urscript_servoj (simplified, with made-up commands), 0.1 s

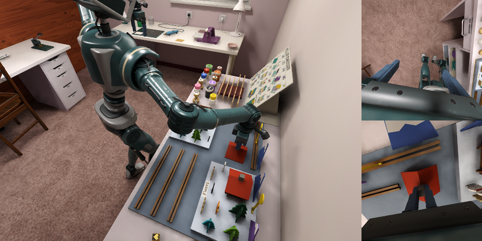R joints 91 107 -107 90 -90 74 51, 250 -635 926, 0 0 -100, -93 -38 0, 14. L joints -18 129 42 119 131 -86 49, 338 244 1201, 0 0 -100, 0 -100 0, 110. Torso joints 449. Base. Camera -295 -812 1601, 49 51 -71, 73 -69 0
right: servoj([1.5912, 1.8601, -1.8680, 1.5642, -1.5792, 1.2923, 0.8913])
right: rq_move(221)
left: servoj([-0.3207, 2.2588, 0.7399, 2.0833, 2.2843, -1.5029, 0.8546])
left: rq_move(0)
set_torso([0.449])
set_base([0.000, 0.000, 0.0000])

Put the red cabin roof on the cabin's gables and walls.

right: servoj([1.5924, 1.8708, -1.8322, 1.5759, -1.5830, 1.3288, 0.8925])
right: rq_move(254)
left: servoj([-0.3199, 2.2573, 0.7393, 2.0841, 2.2837, -1.5032, 0.8544])
